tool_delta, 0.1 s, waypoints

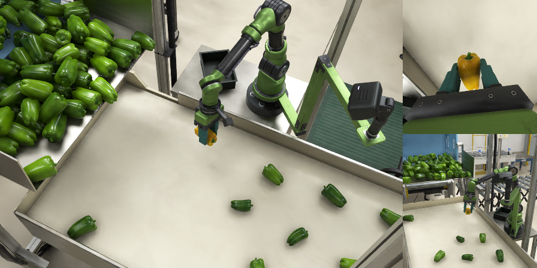R 42 1250 807, -1 98 -20, -64 -16 -75, 43. Camera 1974, 1 84 55, 100 -2 0

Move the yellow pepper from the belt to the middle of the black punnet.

R458435479502499505496
